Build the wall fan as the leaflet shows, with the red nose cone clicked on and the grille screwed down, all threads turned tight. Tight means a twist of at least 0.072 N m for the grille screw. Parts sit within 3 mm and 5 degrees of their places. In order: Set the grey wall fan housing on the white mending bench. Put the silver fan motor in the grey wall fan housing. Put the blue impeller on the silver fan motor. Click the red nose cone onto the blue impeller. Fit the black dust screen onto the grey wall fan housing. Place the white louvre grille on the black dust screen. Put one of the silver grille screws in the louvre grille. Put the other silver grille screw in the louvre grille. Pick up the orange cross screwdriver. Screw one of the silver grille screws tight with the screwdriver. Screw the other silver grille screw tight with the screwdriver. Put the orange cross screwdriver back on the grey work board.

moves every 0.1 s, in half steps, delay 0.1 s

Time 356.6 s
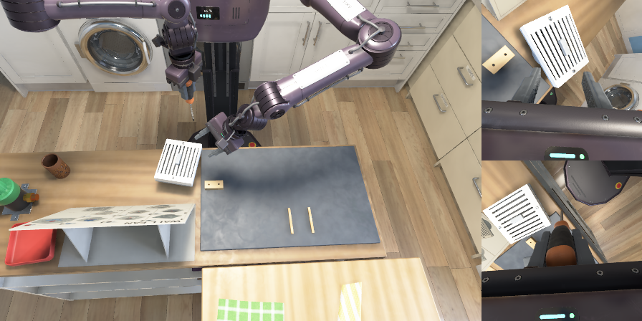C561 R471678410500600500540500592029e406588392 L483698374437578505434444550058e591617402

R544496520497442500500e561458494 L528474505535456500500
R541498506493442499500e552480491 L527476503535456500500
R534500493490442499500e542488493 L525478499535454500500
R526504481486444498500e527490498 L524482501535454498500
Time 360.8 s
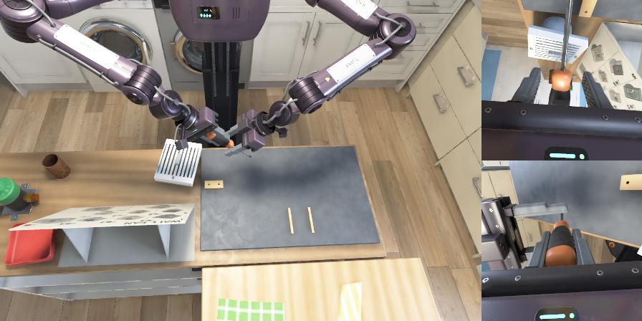C561 R497689373566575502425566495029e387606400 L499696373429570495507500400058e607627420

L500498503500500500460
L500498503500500500460
L500498503500500500460
hold
L499498501500500500460
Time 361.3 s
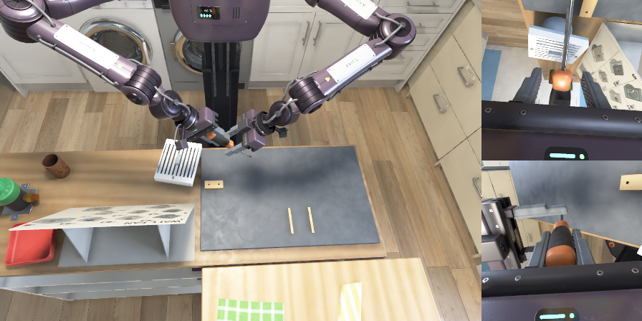C561 R497689373566575502425566495029e387606400 L499696373429571496506500400041e607627420

L499500501500500500466
L500500503
hold
hold
hold
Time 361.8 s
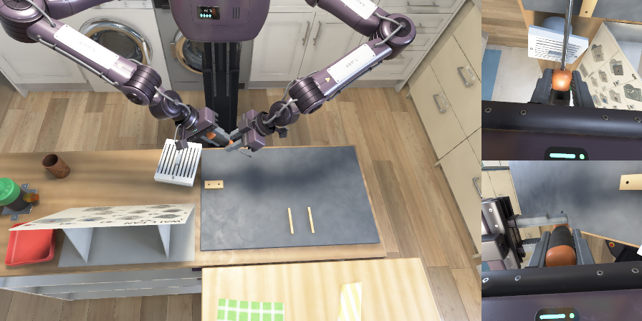C561 R497690373566575502425566495029e387606400 L499696373429570496507500400026e607627420

hold
hold
R500498503500500500523
hold
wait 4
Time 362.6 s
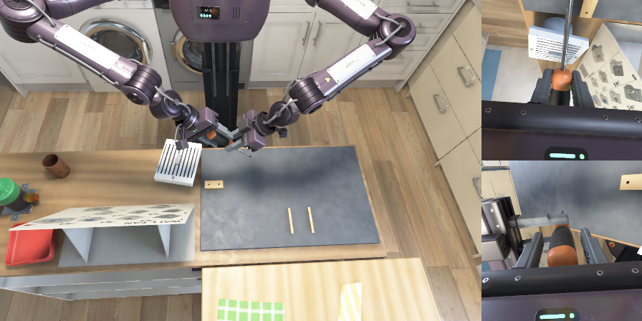C561 R497689373566575502425566495052e387606400 L499696373429571496506500400026e607627420

R492492503
R479478502
R463458501
R448440503e462470544
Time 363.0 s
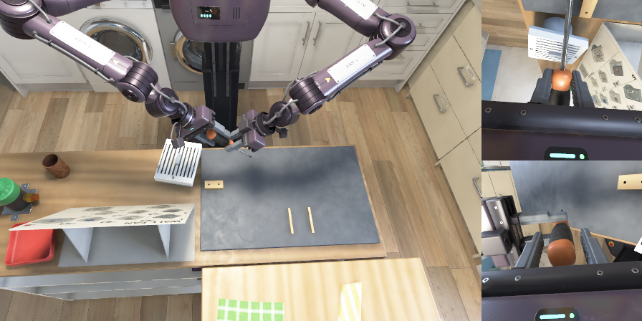C561 R493685373566575502425566495052e383604404 L499696373429570496506500400026e607627420

R441428502
R446420501
R463422495497498500500
R483430484492500503500
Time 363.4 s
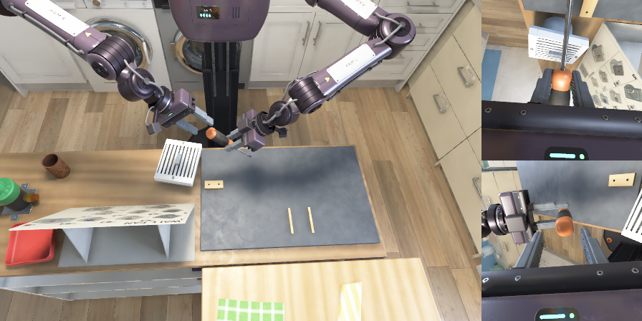C561 R481668372566575501425566494052e374599415 L499696374429571496506500400026e607627420

R493442461479500505500 L507502501499506499500
R492458427463500507500 L517506505500518494500
R489470404452500513500e521474484 L530514512500530489500
R486478396451502520500e525468477 L541522514498542484500
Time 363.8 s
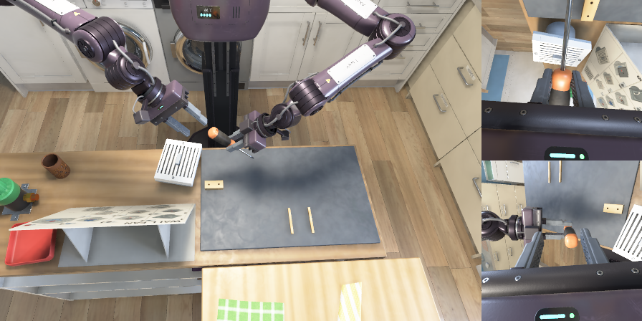C561 R479658357562576481422558478052e376595415 L503698375433574504493500400026e606626418

R483480393451502525500e535468469 L550526514497550483500
R481482394454502531500e543468463 L554526515494554480500
R480486396457502537500e554466457 L556526517491556480500
R482490400463500539500e564464453 L557528515490556482500
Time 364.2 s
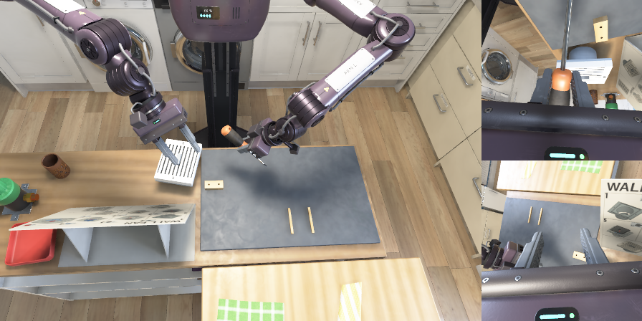C561 R475655333544577454411529464052e384587408 L514704377450583525454499411026e600620410

R483498413471500536500 L556528514488556483500
R485516434480502530500 L557528513488556483500
R490528461486502520500 L555528511487556485500
R494528483493502510500 L555526508484556488500
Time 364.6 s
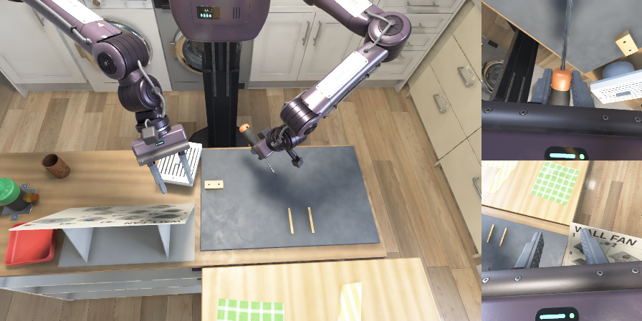C561 R473657317526577442408502461052e395584401 L527710379473590535421500439026e593615404

R497520497 L555528508481556491500
R499510504499500501500 L554530510481556491500e488484489
L554532507480556492500e491480492
L554532504480554495500
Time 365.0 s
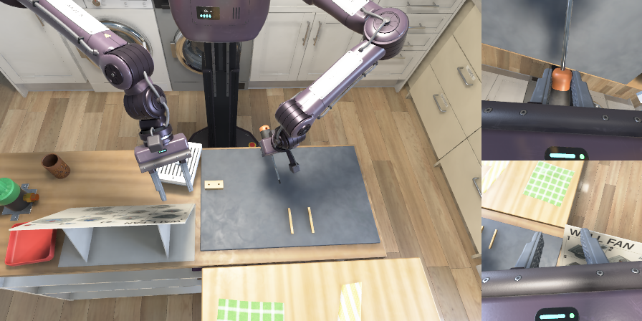C561 R472660317525577441408500461052e396585400 L539717381494596528403500478026e591610402

L552532503480554498500
L551532504480556501500e523508516
L550532503480556503500e536518526
L547534503482552505500e539526531
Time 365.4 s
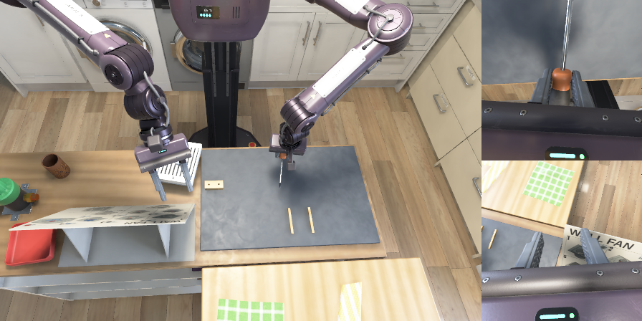C561 R472661317525577441408500461052e396584399 L549724381503599516401500515026e594610405

Re503506497 L543534504482548505500e541532538
L537534505483544506500e541530541
Re507494496 L530536503489536506500e528528532
L521540504493526504500e516534524
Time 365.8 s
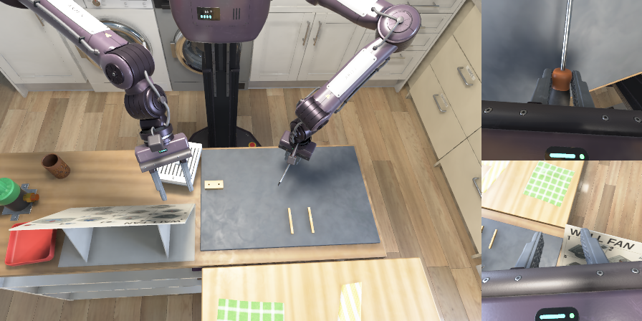C561 R472661317525577441408500461052e396585400 L559732381502600503413500549026e603616413

L513538501494516503500e507528513
L506534503496508502500
L500526500
L499522501
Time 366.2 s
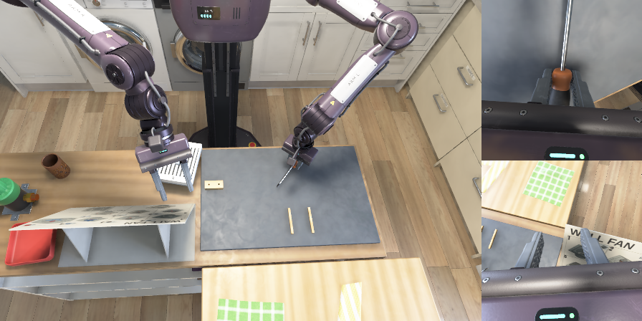C561 R472660317525577441408500461052e396584400 L561741381500600500419500558026e605623417

L499514504
hold
hold
L499500501
hold
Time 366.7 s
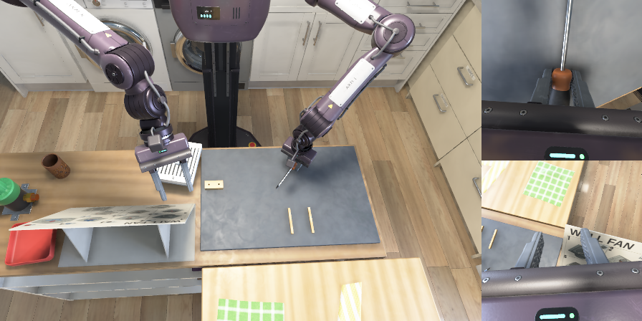C561 R472660317525577441408500461052e396584400 L561743381500600500419500558026e605624416

L499500501500502500524
hold
hold
hold
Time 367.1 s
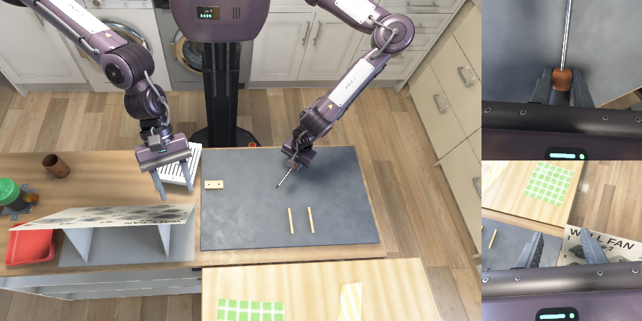C561 R472660317525577441408500461052e396584400 L561743381500600500419500559026e605624416

hold
hold
L500498503
hold
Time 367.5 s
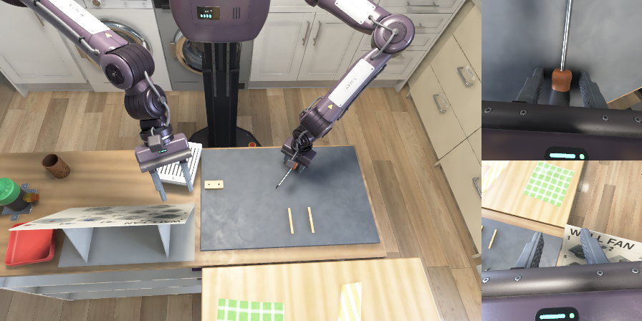C561 R472660317525577441408500461052e396584400 L561744381500600500419500559050e605624416

L500486503
L499466501
L499440501
L500416503
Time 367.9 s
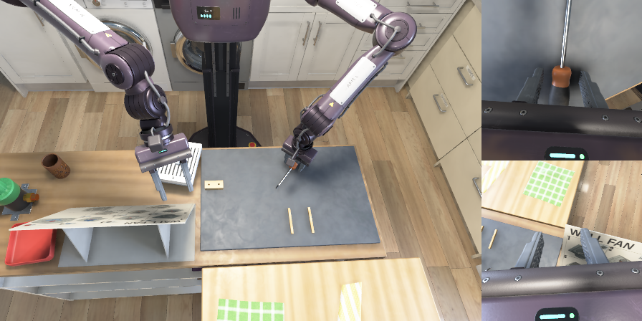C561 R472660317525577441408500461052e396584400 L561738382500600500419500559050e607621418

L500408503496500499500
L499410507493498499500
L499422510487500499500
L498440514479500496500
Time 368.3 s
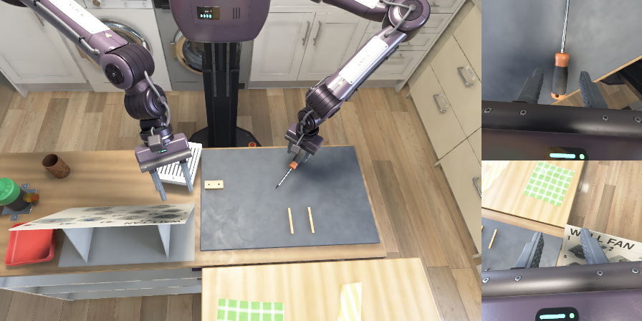C561 R472660317525577441408500461052e396584400 L561719382500600495419503558050e613613427

L498454520470500494500
L497458527460500493500
L495458528457500493500e526502566
L495462526460500495500e523502566
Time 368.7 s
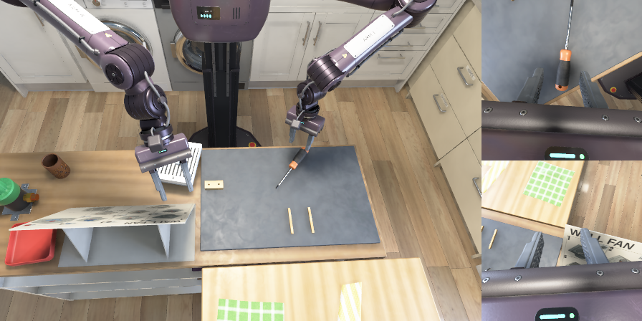C561 R472660317525577441408500461052e396584400 L561710386504596474419519556050e618613437

L495476520469500495500e514510555
L496494513480500498500
L499502507490500499500
hold
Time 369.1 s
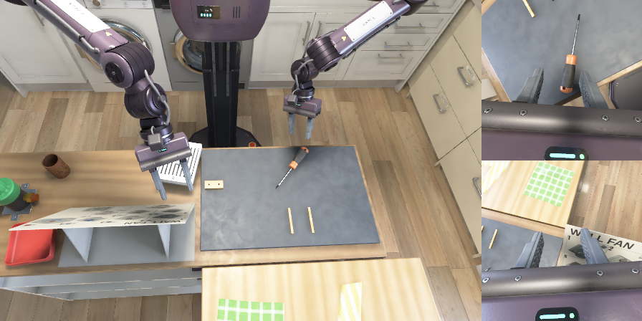C561 R472660317525576441408500461052e396584400 L560704390507587452420534550050e622614450

hold
hold
hold
hold
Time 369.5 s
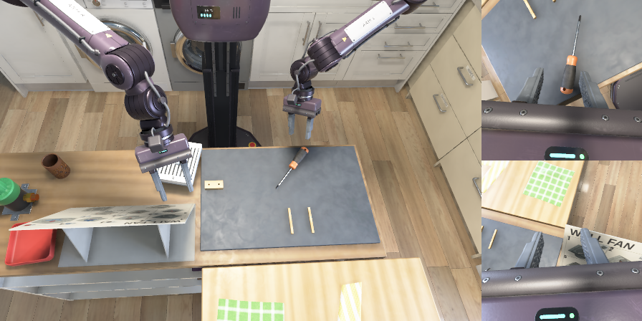C561 R472660317525577441408500461052e396584399 L560705390508587451420535549050e622615452

hold
L497500503
hold
hold
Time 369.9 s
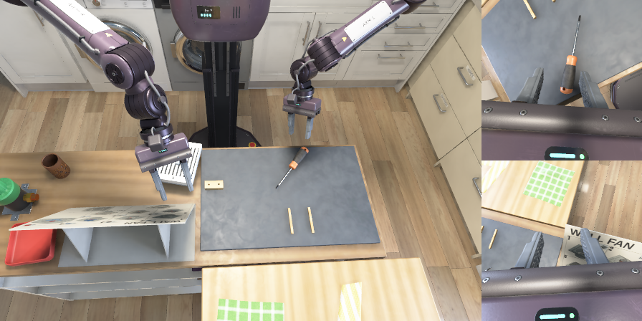C561 R472660317525577441408500461052e396584399 L560705390507587451420535549050e622615451

hold
hold
hold
hold
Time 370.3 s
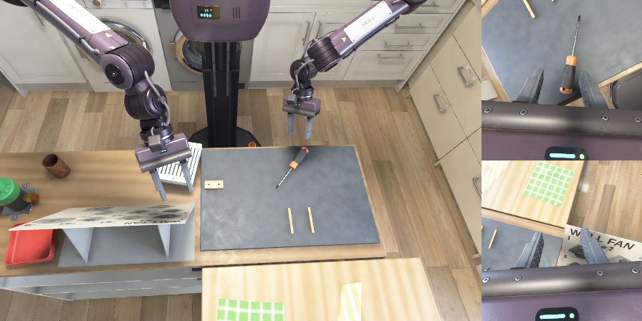C561 R472660317525577441408500461052e396584399 L560705390507587451420535549050e622615451

hold
hold
hold
hold
